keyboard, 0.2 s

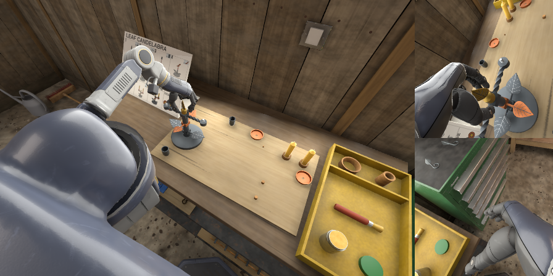R 475 485 -150, -2 72 69, 88 34 -33, 96, tips 15 -12 123, 21 106 124, 4 106 125, -13 107 122, -28 104 102. L -91 512 550, -1 100 0, -97 -1 -23, 34, tips 15 -23 124, 24 -71 126, 6 -72 125, -10 -40 66, -22 -39 59. Base. Head 41 51. Camera 690, 0 78 62, 100 0 0

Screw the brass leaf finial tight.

L> q22
